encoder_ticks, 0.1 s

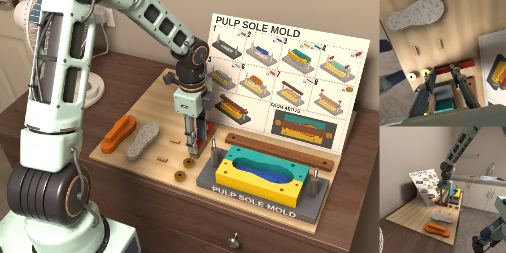R joints -7 32 -19 114 17 37 -111, 466 -63 54, 0 1 -100, 100 -3 0, 43. Torso joints 412. Base. Camera -317 -475 896, 65 36 -67, 42 -90 -8
1967,2409,1834,3349,2242,2466,780,43,412,0,0,2048

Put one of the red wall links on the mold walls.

1965,2403,1832,3349,2239,2472,783,34,412,0,0,2048
